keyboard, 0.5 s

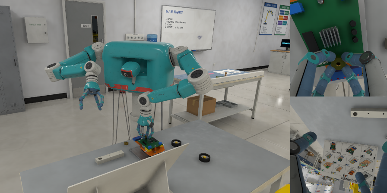R -266 379 1028, 6 79 -61, 95 -23 -20, 96, tips 0 -55 123, 96 0 109, 0 55 123, -93 0 112. L 12 557 1056, 0 100 1, -42 1 -91, 20, tips 0 16 122, 16 0 122, 0 -17 122, -16 0 123. Base. Camera 1498, 1 30 95, 100 -2 0

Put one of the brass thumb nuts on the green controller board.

L> a1 f1 w1 e44 x15
